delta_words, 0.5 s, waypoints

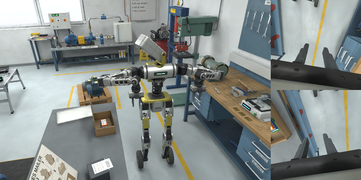R -14 779 1266, 0 100 0, 99 0 13, 40. L 471 779 1334, 0 100 0, 99 0 14, 40. Base. Camera 1007, -1 46 89, 100 3 0

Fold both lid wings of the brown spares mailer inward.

R down 1 tipaway 0 L up 1 away 1 tipaway 0 B608485348
